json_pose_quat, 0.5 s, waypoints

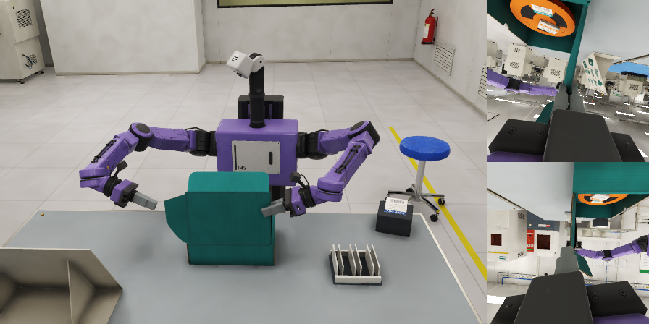R 611 -280 1032, 6 92 -39, -98 -3 -22, 0. L 588 81 1013, 1 -92 -39, 100 2 -1, 7. Base. Camera 1785 186 1744, -90 -13 -42, -13 99 -3
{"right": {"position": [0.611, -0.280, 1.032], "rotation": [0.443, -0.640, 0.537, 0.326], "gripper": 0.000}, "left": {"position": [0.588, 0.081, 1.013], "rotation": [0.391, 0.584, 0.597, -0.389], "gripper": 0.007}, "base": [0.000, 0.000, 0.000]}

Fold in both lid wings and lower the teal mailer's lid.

{"right": {"position": [0.627, -0.229, 1.013], "rotation": [0.395, -0.612, 0.572, 0.377]}, "left": {"position": [0.588, 0.081, 1.012], "rotation": [0.392, 0.583, 0.599, -0.385], "gripper": 0.000}}
